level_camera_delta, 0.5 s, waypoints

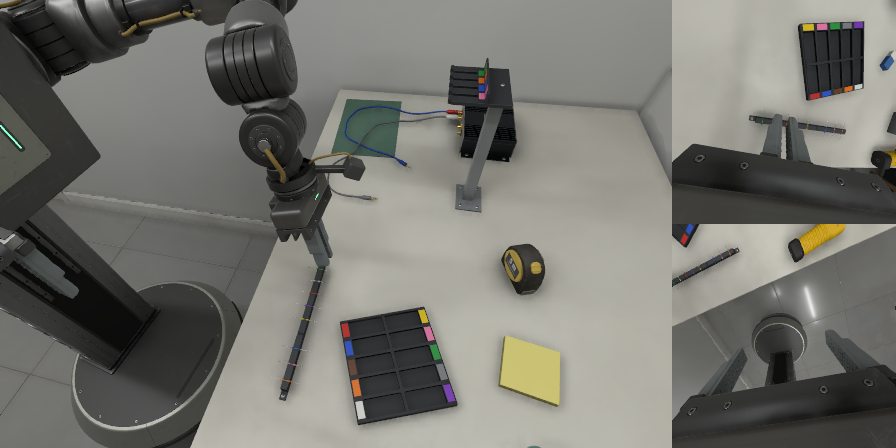R -318 303 123, 0 100 0, -38 0 -93, 110. L -50 469 319, 22 94 -28, -23 -23 -95, 8. Camera 558, -5 78 63, 100 6 0

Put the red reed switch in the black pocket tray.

R499500500500500500500 L498566470497499498501
